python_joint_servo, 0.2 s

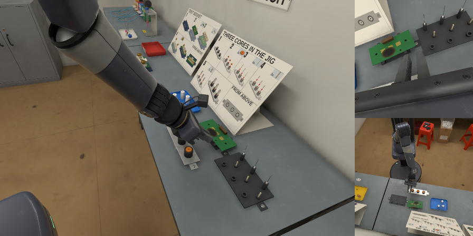R joints -18 47 97 -97 26 -55, 606 80 104, 67 -23 -71, -32 -95 1, 13. Torso joints 530. Base. Camera 288 -196 516, 46 62 -64, 82 -57 3
arm.servo_j([-0.319, 0.827, 1.699, -1.691, 0.449, -0.951])
arm.gripper.move(0.013)
torso.move(0.530)
base.move(0.000, 0.000, 0.000)

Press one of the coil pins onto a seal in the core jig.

arm.servo_j([-0.216, 0.834, 1.748, -2.000, 0.475, -0.705])
